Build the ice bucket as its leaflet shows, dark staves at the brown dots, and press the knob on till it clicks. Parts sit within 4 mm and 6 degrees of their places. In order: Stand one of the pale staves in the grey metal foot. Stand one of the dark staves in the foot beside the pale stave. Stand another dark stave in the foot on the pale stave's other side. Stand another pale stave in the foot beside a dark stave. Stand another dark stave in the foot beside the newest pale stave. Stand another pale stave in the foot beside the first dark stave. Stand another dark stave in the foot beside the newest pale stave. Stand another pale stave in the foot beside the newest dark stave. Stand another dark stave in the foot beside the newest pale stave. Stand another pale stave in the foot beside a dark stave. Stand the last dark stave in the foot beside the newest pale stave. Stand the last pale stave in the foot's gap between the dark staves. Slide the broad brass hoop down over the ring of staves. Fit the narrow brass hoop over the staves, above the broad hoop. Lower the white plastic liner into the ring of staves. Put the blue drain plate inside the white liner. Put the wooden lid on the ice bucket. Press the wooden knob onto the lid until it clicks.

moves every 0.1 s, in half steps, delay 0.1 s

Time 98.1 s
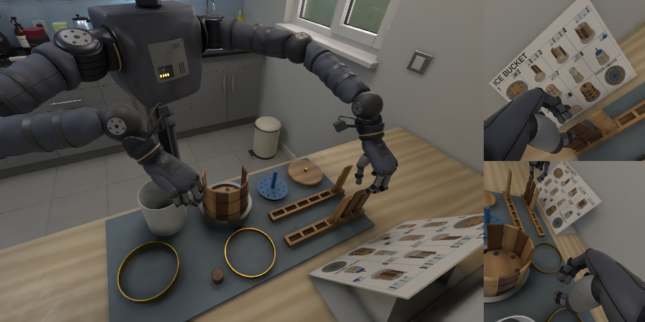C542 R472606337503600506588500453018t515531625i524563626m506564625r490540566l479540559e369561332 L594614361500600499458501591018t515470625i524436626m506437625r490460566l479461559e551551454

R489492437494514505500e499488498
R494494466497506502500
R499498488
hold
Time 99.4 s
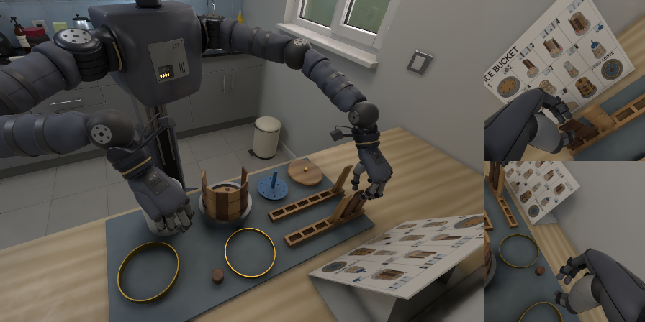C542 R470604322500600500582500443018t515531625i524563626m506564625r490540566l479540559e369559332 L593622361500600501459499591016t515469625i524437626m506438625r490460566l479461559e550556452

Lt500495500i500507500m500505500
Lt500495500i500507500m500505500
Lt500495500i500506499m500505500
Lt500496498i499504498m500502499
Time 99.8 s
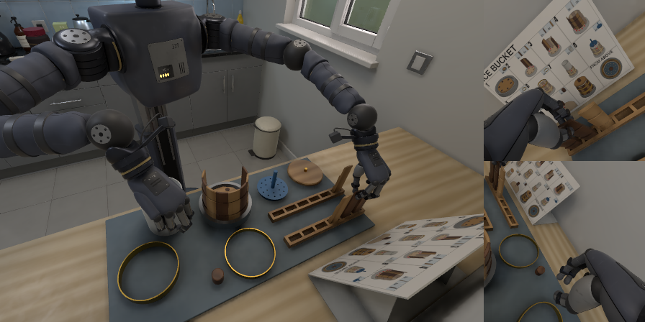C542 R470604322500600500582500443018t515531625i524563626m506564625r490540566l479540559e369559332 L593623361500600500459500591004t515464625i524445627m506444626r490460566l479461559e550556452

Lt501491497i498505498m500502498r500500499l500500499
L500498500t501489496i498505498m499503498r500500497l501500497
L500480500m499504498e501482502
L498460501i499506498r500500497
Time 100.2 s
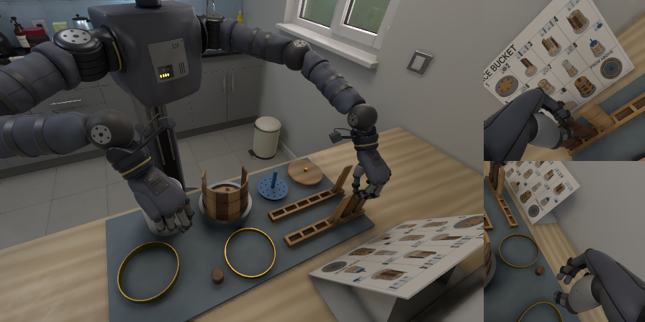C542 R470604322500600500582500443018t515531625i524563626m506564625r490540566l479540559e369559332 L593623361500600500459500591003t515464625i524446626m506444625r490460565l479461558e550556452

L495456506m500505498r500500497l501500497
L487460515
L471466535r500500497
L451474558r500499497l500500498
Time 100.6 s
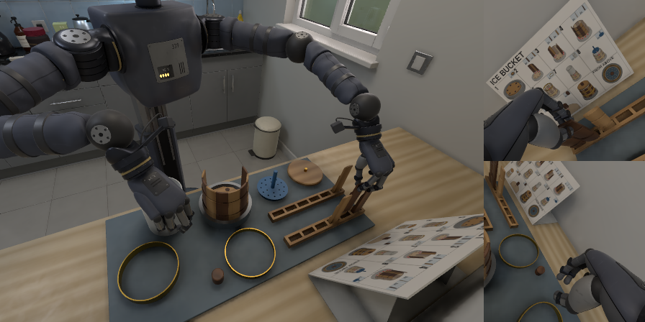C542 R470604322500600500582500443018t515531625i524563626m506564625r490540566l479540559e369559332 L592615362500600500459500591003t515463625i524447626m506444626r490460561l479461555e552550456

L432480575e524442593
L421484584e517446593
L414488585r500499498l500499499e510458591
L411490581e505470585
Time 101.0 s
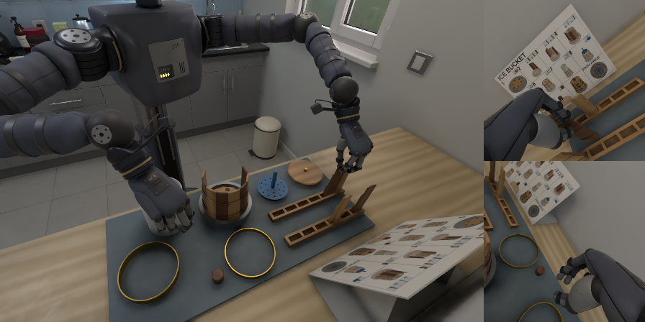C542 R470604322500600500582500443018t515531625i524563626m506564625r490540566l479540559e369559332 L579610377501600500458500591003t515463625i524447626m506444626r490459558l479461553e557538475

L408492577e501480573
L404494569501498502500t502490497r499499499l500499499e499488564
L396496558501490502500e499496544
L388494541500480500500e500498513
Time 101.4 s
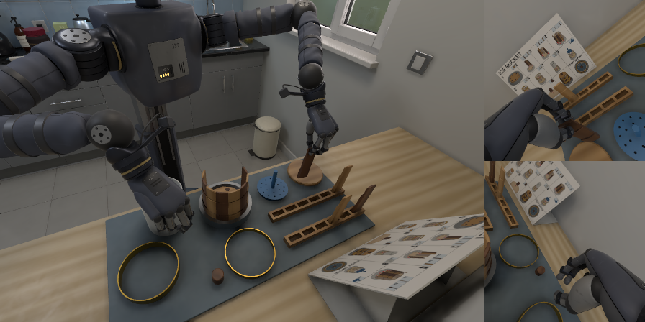C542 R470604322500600501582500443018t515531625i524563626m506564625r490540566l479540559e369559332 L559608393501600500458500591003t515463625i524447626m506444626r490459557l479460552e557534492

L383496522500468500500e500498467
L381498503500458500500e498496418
L379500488500454500500e491492381
L380502479499454498500e476494352
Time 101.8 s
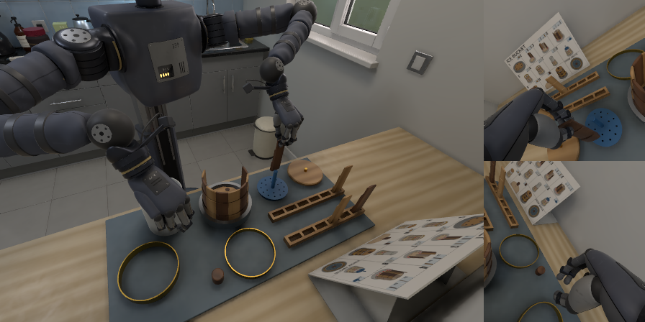C542 R470604322500600500582500443018t515531625i524563626m506564625r490540566l479540559e369559332 L535607400501600499439502579003t515463625i524447626m506445626r490458556l478459551e557533487

L381504473499462498500e463504344
L381504471499472498500e449512350
L383504467502486499500e437510364
L385506465e430512380
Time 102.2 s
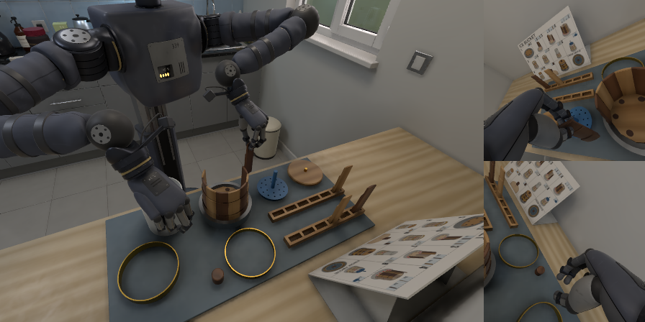C542 R470604322500600500582500443018t515531625i524563626m506564625r490540566l479540559e369559332 L510608394503600497419504559003t515463625i524447626m506445626r490458556l478459551e550534455

L388508463e425518394
L393510464e422522406
L410510469e434530427
L432512474e455548452
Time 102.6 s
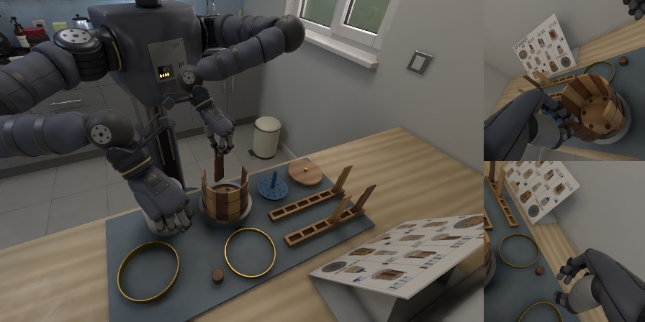C542 R470604322500600500582500443018t515531625i524563626m506564625r490540566l479540559e369559332 L485609386503600499418503557003t515463625i524447626m506445626r490458556l478459551e534537431

L462510484498500501500e472548474
L485508494e490534490
Le503518500
hold
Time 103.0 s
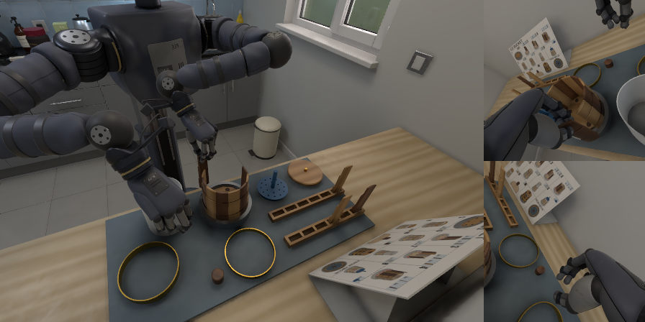C542 R470604322500600500582500443018t515531625i524563626m506564625r490540566l479540559e369559332 L475612382503600498418503557003t515463625i524447626m506445626r490458556l478459551e527546424

hold
L500500500
L502502499500498500500
L512504493500492500500e504520502
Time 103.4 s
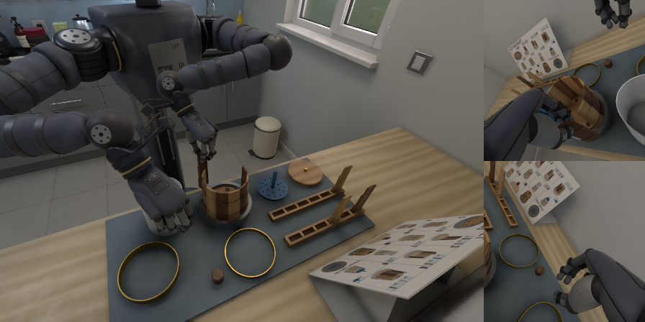C542 R470604322500600500582500443018t515531625i524563626m506564625r490540566l479540559e369559332 L475612382503600498418503557003t515463625i524447626m506445626r490458556l478459551e527547424

L520506487500486500500e506538505
L522508486500486500500e508538507
L517508489499490498500e502526503
L509508493499494498500e502524503
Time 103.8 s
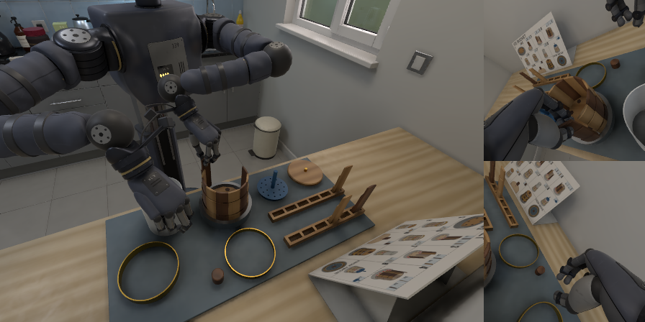C542 R470604322500600500582500443018t515531625i524563626m506564625r490540566l479540559e369559332 L479613380503600499414503551003t515463625i524447626m506445626r490458556l478459551e528553425

L503510498e498522501
L502506499500498500500e497512500
Le501508502
hold
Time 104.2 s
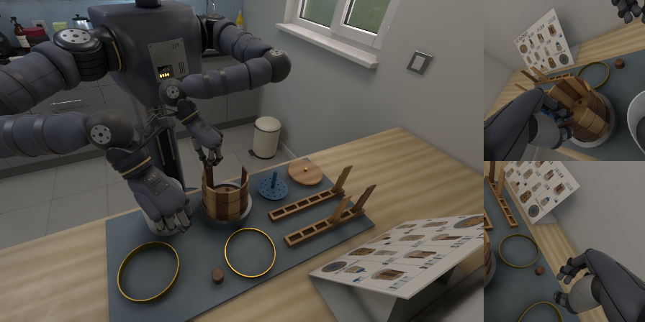C542 R470604322500600500582500443018t515531625i524563626m506564625r490540566l479540559e369559332 L480615379503600498412504548003t515463625i524447626m506445626r490458556l478459551e528557426

hold
L498510501
L498518501500502500500e500522503
L500524500e501540507
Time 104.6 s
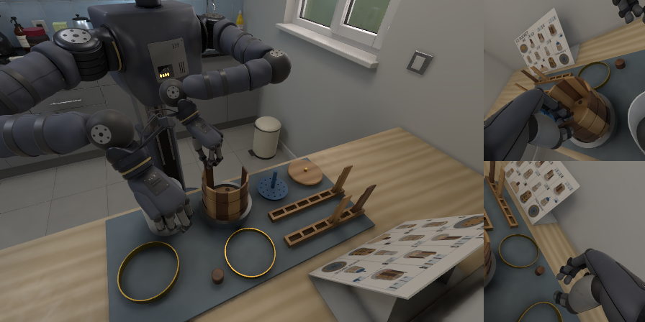C542 R470604322500600500582500443018t515531625i524563626m506564625r490540566l479540559e369559332 L480615379503600498412504548003t515463625i524447626m506445626r490458556l478459551e528558426

L500526500e499548508
L500518500e496532505
hold
hold
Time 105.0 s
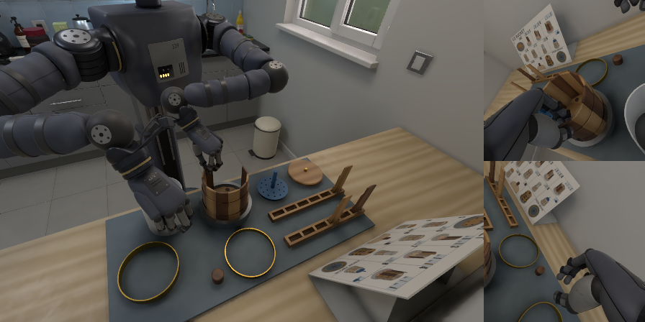C542 R470604322500600500582500443018t515531625i524563626m506564625r490540566l479540559e369559332 L480620379503600498413504549003t515463625i524447626m506445626r490458556l478459551e528566427

hold
Lt502492498i499505498m500504498r500499500l500499500
Lt501497499i500502499m500501499l500499500
Lt500501500i500499500m500499500r500501500l500501500
Lt500502500i500498500m500498500r500501500l500501500
Lt500503500i500496500m500497500
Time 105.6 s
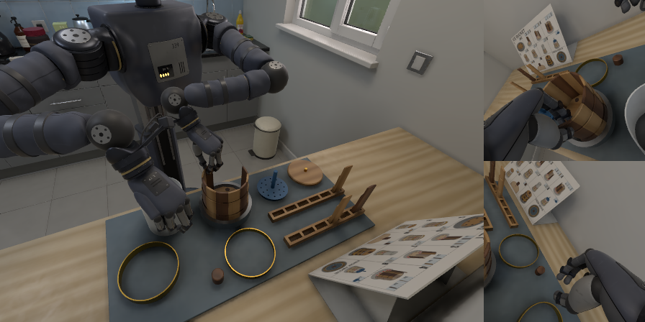C542 R470604322500600500582500443018t515531625i524563626m506564625r490540566l479540559e369559332 L480620379503600498413504548005t515465625i525446626m507444626r490458556l478459551e528566427

Lt500504500i500495500m500495500
Lt500505500i499491500m500494500r500501504l501501504
Lt500503500i499493500r500501503l501501503
Li499496500r500501507l501501506
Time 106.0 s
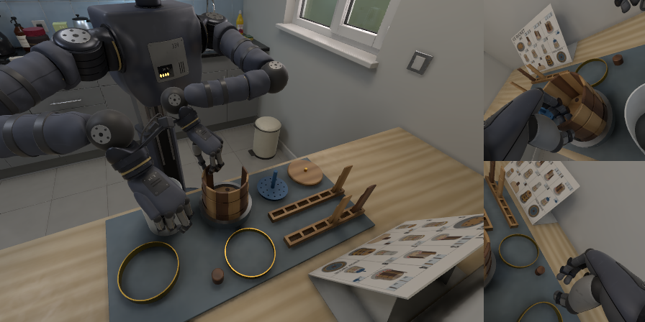C542 R470604322500600500582500443018t515531625i524563626m506564625r490540566l479540559e369559332 L480620379503600498413504548016t515469625i524439626m507438625r490459558l478460553e528566427

hold
L501498502r500500504
L501480502r500500502l500500502
L503462500r500500502
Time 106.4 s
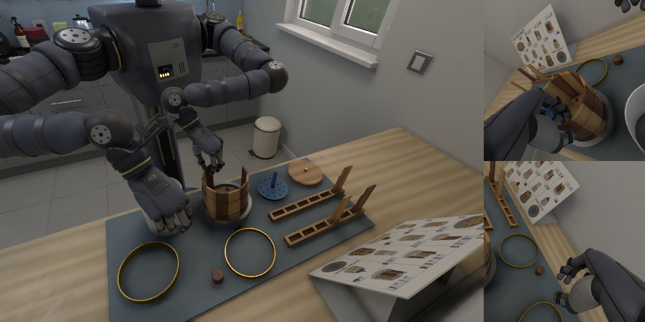C542 R470604322500600500582500443018t515531625i524563626m506564625r490540566l479540559e369559332 L480620379503600498413504548018t515470625i524436626m507437625r490460564l479461558e528566427

L514462502500502500500e512464503
L531472504502506499500e528462516
L562480505500512500500l501500501e553470545
L591484506501516502500e570472570
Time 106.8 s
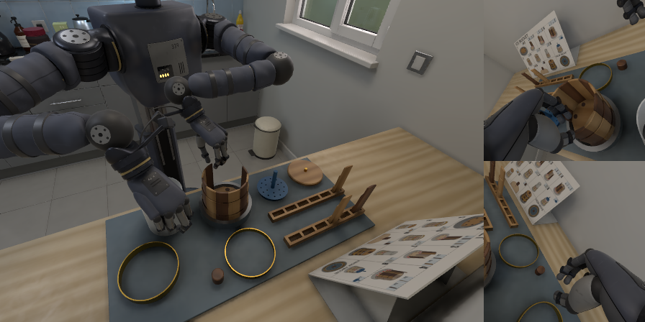C542 R470604322500600500582500443018t515531625i524563626m506564625r490540566l479540559e369559332 L485613379504600499414504551018t515470625i524436626m507437625r490460566l478461559e532560429

L611486510501518502500e578468591
L618488512501518502500e575472604
L620490511498520501500e567476613
L621492510498520501500
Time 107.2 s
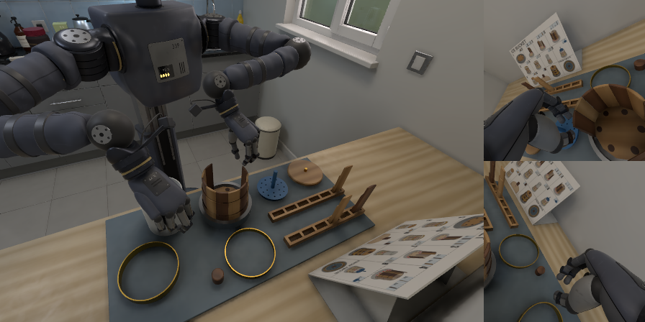C542 R470604322500600500582500443018t515531625i524563626m506564625r490540566l479540559e369559332 L509610381502600499422502562018t515470625i524436626m507437625r490460566l479461560e547554447

L620496511500520500500
L619500509500520500500
L619502509500520500500
L621504510500518500500e514492577
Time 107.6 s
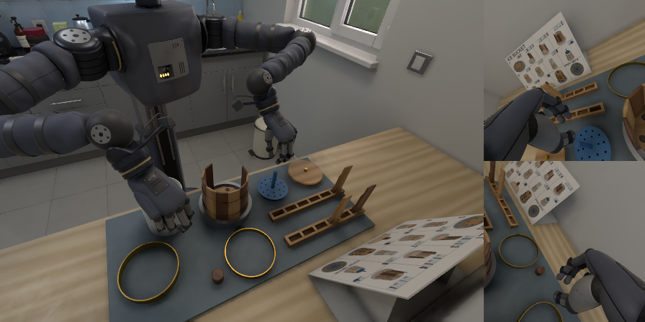C542 R470604322500600500582500443018t515531625i524563626m506564625r490540566l479540559e369559332 L535609383502600499432502574018t515470625i524436626m507437625r490460566l479461560e557551470

L621506510500520500500
L620504508500520500500
L621506510501520502500
L621508510500520500500
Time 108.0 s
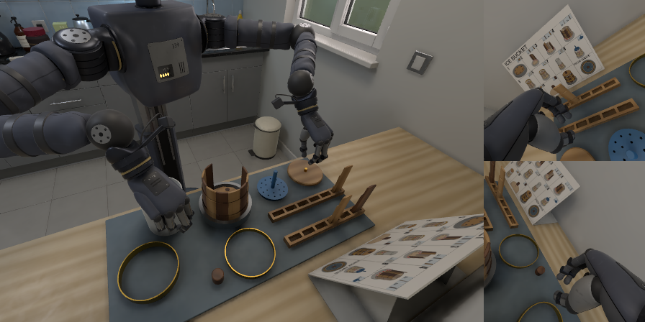C542 R470604322500600500582500443018t515531625i524563626m506564625r490540566l479540559e369559332 L561610385501600499444501583018t515470625i524436626m507437625r490460566l479461560e559550484

L620508508500520500500
L616508509500518500500
L597510508499512498500e500506490
L573514506499506498500
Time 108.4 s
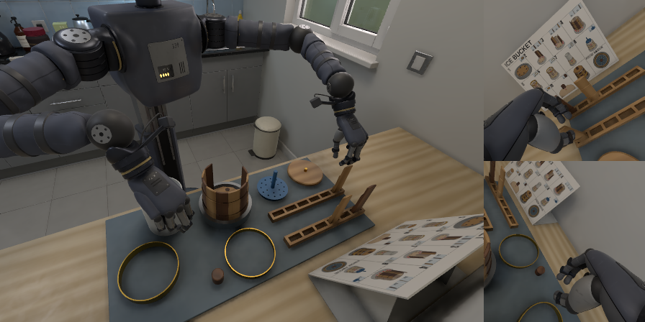C542 R470604322500600500582500443018t515531625i524563626m506564625r490540566l479540559e369559332 L586612387499600500456500590018t515470625i524436626m507437625r490460566l479461560e559552487

L542510503
L518508501502502499500
hold
hold
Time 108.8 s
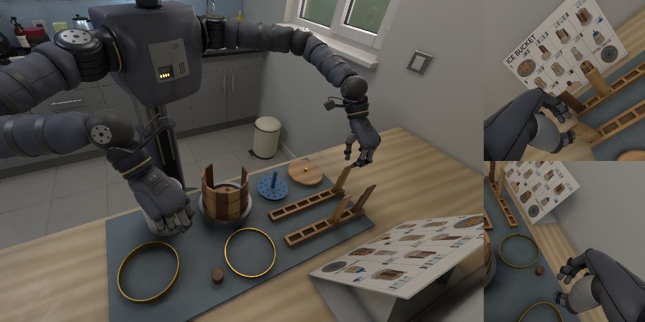C542 R470604322500600500582500443018t515531625i524563626m506564625r490540566l479540559e369559332 L595615387500600500458500591018t515470625i524436626m507437625r490460566l479461560e559554484

hold
hold
L500518500
L498536501
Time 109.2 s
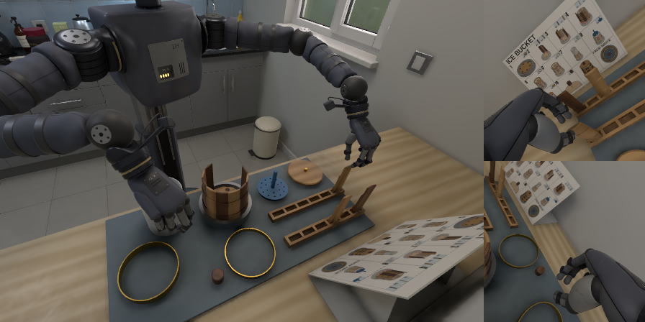C542 R470604322500600500582500443018t515531625i524563626m506564625r490540566l479540559e369559332 L595615387500600500458500591018t515470625i524436626m507437625r490460566l479461560e559554484

L498542501
L500534500t500494500i500506500m500505500
L500522500i500507500
Lt500494500i500508500m500506500
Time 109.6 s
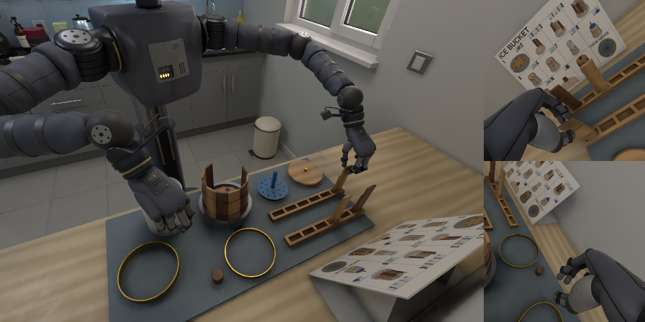C542 R470604322500600500582500443018t515531625i524563626m506564625r490540566l479540559e369559332 L595623388500600500458500591013t515467625i524439626m507439626r490460566l479461560e558557483

Lt500494499i500508499m500506499
Lt500494500i500507499m500506500
Lt500499500i500503499m500503500
Lt501494498i499503499m499501499l500500499
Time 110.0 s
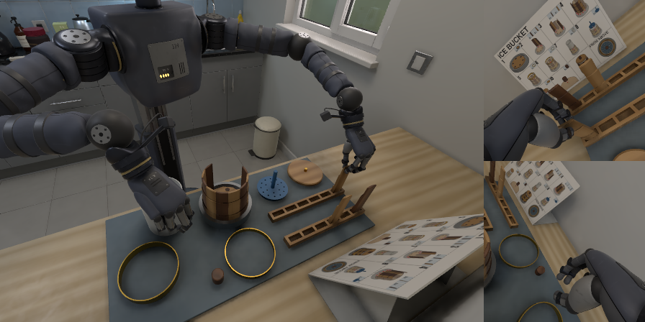C542 R470604322500600500582500443018t515531625i524563626m506564625r490540566l479540559e369559332 L595623388500600500458500591004t515464625i524446626m507444626r490460566l479461560e558558483

Lt501489496i498505498m499503498r500500497l500500497
L500498500
L500480500t501489497i499506498m500505498r500500497
L497460500i499507498r500500497l501499498
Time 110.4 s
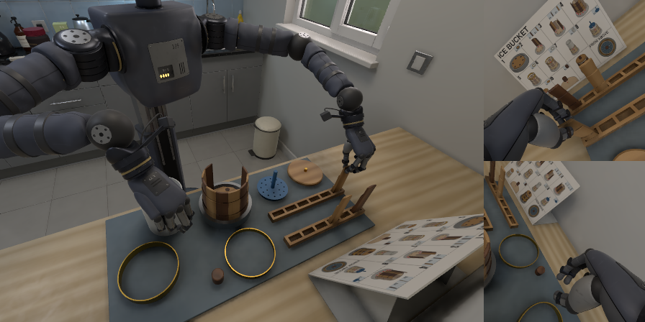C542 R470604322500600500582500443018t515531625i524563626m506564625r490540566l479540559e369559332 L595623388500600500458500591003t515463625i524446626m506444626r490460563l479461557e558558483

L490452500500506500500l501499498
L480452500500514500500r500500497l501499498e501476512
L454452500500526500500r500500497l500500498
L428454498500538500500
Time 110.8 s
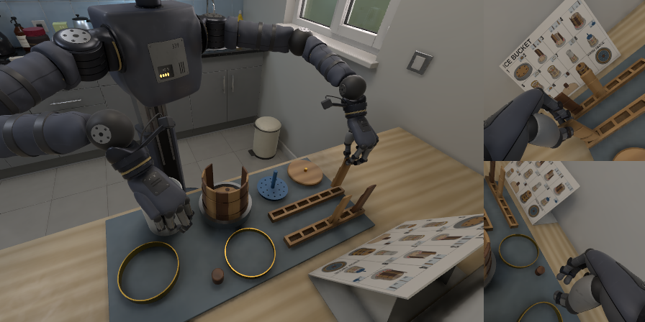C542 R470604322500600500582500443018t515531625i524563626m506564625r490540566l479540559e369559332 L592614388500600500462500593002t515463625i524447626m507444626r490460561l479460555e559554485

L406456497498548501500r500499497l500500498
L396454497498552501500
L389458497498552501500
L388462499498552501500t502489497r500499499l500499499e501490504
